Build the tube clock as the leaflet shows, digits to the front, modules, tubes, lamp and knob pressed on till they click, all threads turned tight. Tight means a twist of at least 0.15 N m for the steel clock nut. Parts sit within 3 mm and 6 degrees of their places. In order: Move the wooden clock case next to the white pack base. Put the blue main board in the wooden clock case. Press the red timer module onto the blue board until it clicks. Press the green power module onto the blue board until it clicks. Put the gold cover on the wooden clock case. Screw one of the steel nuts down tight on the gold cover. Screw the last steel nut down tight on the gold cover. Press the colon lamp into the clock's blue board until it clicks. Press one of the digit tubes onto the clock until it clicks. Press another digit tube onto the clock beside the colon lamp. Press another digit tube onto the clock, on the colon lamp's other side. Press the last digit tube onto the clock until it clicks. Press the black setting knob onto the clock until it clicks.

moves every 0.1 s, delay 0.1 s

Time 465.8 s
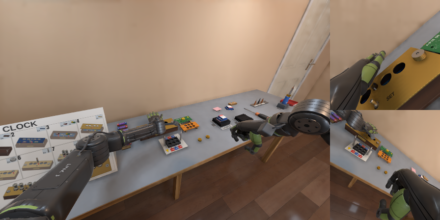C531 R574586331501600500468500595017t517524606i517570608m506544574r490541566l478539560e630557253 L487630412491591539520541411030t556396574i527357597m504346602r483355597l460377585e440581321

hold
hold
L499525498
L499526498
L499527498
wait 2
L498527498
hold
L498528498
L498529498
L498530498
hold
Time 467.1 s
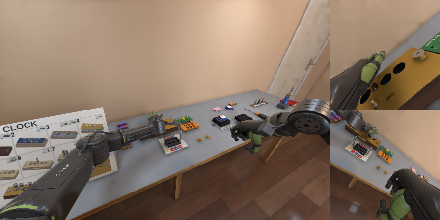C531 R574586331501600500468500595017t517524606i517570608m506544574r490541566l478539560e629557253 L487630413491591540520541411030t556396574i527357597m504346602r483355597l460377585e440581321

hold
hold
hold
L498531498
L497532498
L498533498
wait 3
L497533498
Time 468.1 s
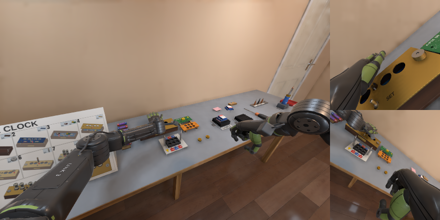C531 R574586331501600500468500595017t517524606i517570608m506544574r490541566l478539560e629557254 L487630413491592539520540411030t556396574i527357597m504346602r483355597l460377585e441581322

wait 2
L497531498
L497529498
L497528498
L497526499
L496526499
hold
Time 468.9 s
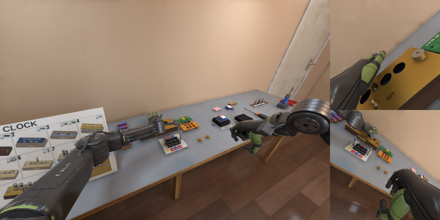C531 R574586331501600500468500595017t517524606i517570608m506544574r490541566l478539560e629557253 L486630413491592539520540411030t556396574i527357597m504346602r483355597l460377585e440581321

L496526498
L496526499
L496527499
L497528498
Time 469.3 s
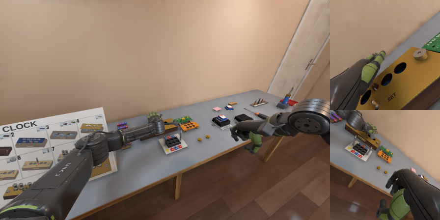C531 R574586331501600500468500595017t517524606i517570608m506544574r490541566l478539560e629557253 L486630413491592539520540411030t556396574i527357597m504346602r483355597l460377585e440581321

L497528498
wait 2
L497515498
L498502497
L500489497e495493501
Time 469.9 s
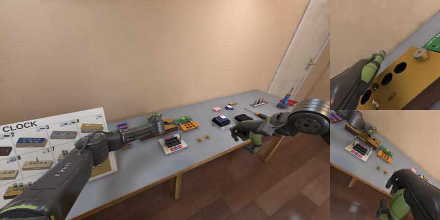C531 R574586331501600500468500595017t517524606i517570608m506544574r490541566l478539560e629557253 L485630412490592538520539410030t556396574i527357597m504346602r483355597l460377585e439581321

L501476496
L501469494499500500500
L501472493493500499500
L501474493488500497500
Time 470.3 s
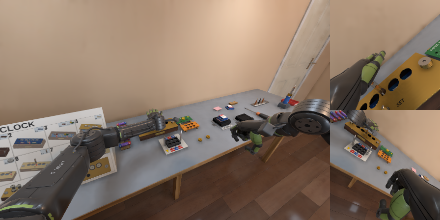C531 R574586330501600500468501595017t517524606i517570608m506544574r490541566l478539560e630557251 L486622409489592537520539410030t556396574i527357597m504346602r483355597l460377585e437576320

L501475492484499496500
L501475491483499496500
L503476491484500496500
L502480492487501497500
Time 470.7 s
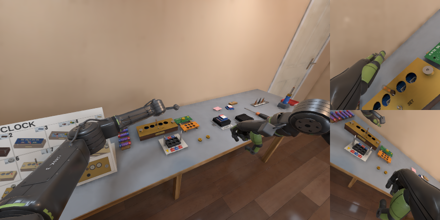C531 R574586330501600500468501595017t517524606i517570608m506544574r490541566l478539560e630557251 L487611406494599516523517404030t556396574i527357597m504346602r483355597l460377585e438569321

L501485494490501498500
L500491496494500499500
hold
hold
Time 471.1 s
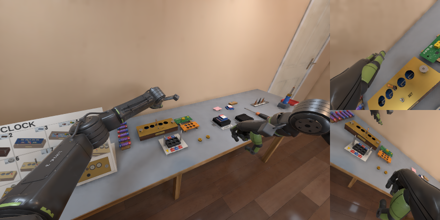C531 R574586330501600500468501595017t517524606i517570608m506544574r490541566l478539560e629557251 L488605403498600501522501403030t556396574i527357597m504346602r483355597l460377585e442565322

hold
hold
hold
L498500500
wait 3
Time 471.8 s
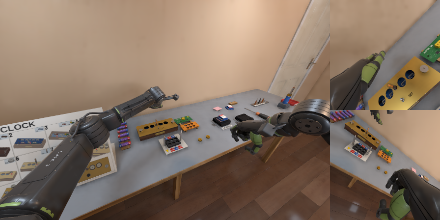C531 R574586330501600500468501595017t517524606i517570608m506544574r490541566l478539560e630557251 L488605403498600501523501403030t556396574i527357597m504346602r483355597l460377585e442565322

Lt503502501i500502502m500501501
Lt518519512i496510510m499521516r500509509l500502502
Lt521548530i492523519m499574521r502548524l502518514
Lt500576544i490532522m501603488r505591506l511561515
Lt457591540i492528517m503585457r507592466l518580486
Lt441574522m503540452r506557446l515563462
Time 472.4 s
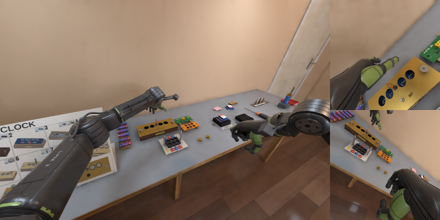C531 R574586330501600500468501595017t517524606i517570608m506544574r490541566l478539560e630557251 L488605403498600501523501403025t576437601i519377615m504416623r484402620l464398600e442565322

Lt457546505m501508475r503517459l511526460
Lt479521497i500503501m500501492l506502480
Lt491507498l501500494
L493494495t494487501i500512502m500500499l501500498e491495499
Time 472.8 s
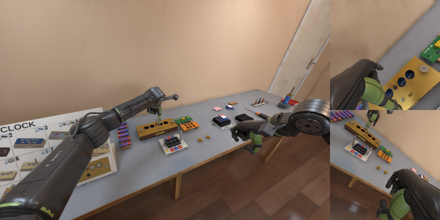C531 R574586330501600500468501595017t517524606i517570608m506544574r490541566l478539560e630557251 L488605403498600501523501403070t521510624i515394624m506456575r490459567l478461562e442565322

L483485488500499499500t496489501i500517502l500500499
L473476481500498499500t499486500i500516501
L466471476t500491500i500512500
L463468474500499500500t500489500i500511500
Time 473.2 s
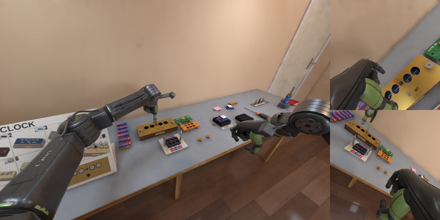C531 R574586330501600500468501595017t517524606i517570608m506544574r490541566l478539560e629557251 L481600398498600501524501403052t515500625i515410626m506456574r490460566l479461560e432562321

L463468474500498500500t500487500i500512500
L463468474t500489500i500506500
L463468474499498500500t500491500i500505500
L463467474499498500500t500499500i500504500l500500499e469487483
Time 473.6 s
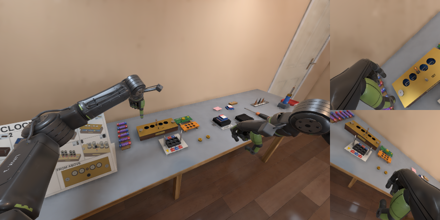C531 R574586330501600500468501595017t517524606i517570608m506544574r490541566l478539560e630557251 L466586387498600502526502404031t515486625i515423626m506456574r490460566l479461560e415558315

L464467474499498500500t500496499i500509499m500500497r500500498l500500498e470486481
L463468474t500501500i500502500m501500500r499500500l500500499
L462469474499498500500t500494499i500505499m500500499r500500499
L461470475t500499500i500497500m500500502r500500501l500500501
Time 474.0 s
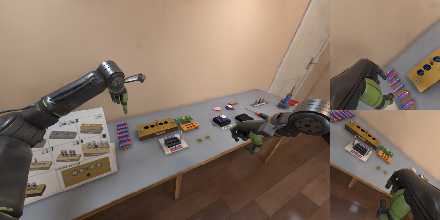C531 R574586330501600500468501595017t517524606i517570608m506544574r490541566l478539560e630557251 L450572376499600501529502404024t515481624i515429625m506457573r490460565l479461559e402553307

L459472476500498500500t500499500
L457475478500498500500
L456477479500498500500
L454479480499498500500
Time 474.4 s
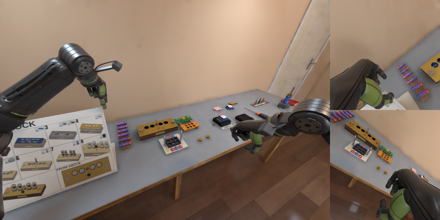C531 R574586330501600500468501595017t517524606i517570608m506544574r490541566l478539560e630557251 L432560366499600501532502405024t515480624i515426625m506457574r490460566l478461559e391550297

L453481482500498500500
L451484484500498500500
L450486485500498500500
L450489486500498500500
